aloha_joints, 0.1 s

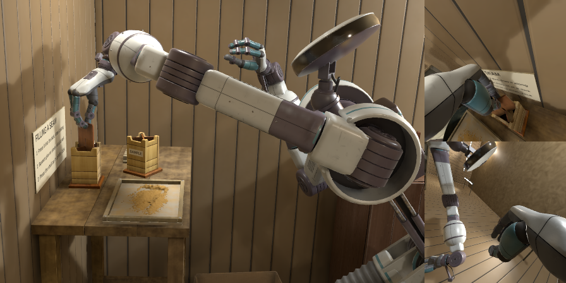R joints 29 43 65 131 144 -50 -87, 425 -442 1249, 91 40 13, -38 63 68, 21, tips 22 37 153, 30 78 155, 6 79 155. L joints 146 -5 -100 58 77 -104 109, 873 -164 1052, 3 1 -100, -62 -78 -2, 0, tips 22 -47 153, 30 -64 154, 7 -66 154. Torso joints 285. Base. Camera 446 1395 1444, 2 -96 -27, -100 -3 4
[2.552, -0.094, -1.745, 1.021, 1.344, -1.823, 1.906, 0.00, 0.022, -0.047, 0.153, 0.030, -0.064, 0.154, 0.007, -0.066, 0.154, 0.513, 0.749, 1.135, 2.290, 2.520, -0.877, -1.513, 0.17, 0.022, 0.037, 0.153, 0.030, 0.078, 0.155, 0.006, 0.079, 0.155, 0.285, 0.000, 0.000, 0.000]

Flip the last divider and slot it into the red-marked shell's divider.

[2.496, -0.081, -1.698, 1.047, 1.273, -1.843, 1.925, 0.00, 0.028, -0.082, 0.137, 0.029, -0.042, 0.143, 0.007, -0.055, 0.149, 0.514, 0.750, 1.136, 2.290, 2.520, -0.877, -1.512, 0.17, 0.022, 0.038, 0.153, 0.030, 0.078, 0.155, 0.006, 0.078, 0.155, 0.284, 0.000, 0.000, 0.000]
